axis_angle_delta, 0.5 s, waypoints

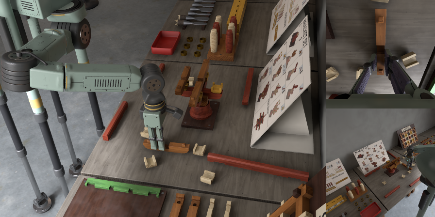R 634 -110 30, 0 0 -100, 30 -96 0, 19. Base. Camera 1242 -910 939, -46 64 -61, 84 53 -8

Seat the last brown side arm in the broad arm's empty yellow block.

position: 0.6 1.2 19.6; rotation: 0.07 0.03 1.00 5.2; gripper: 0.0
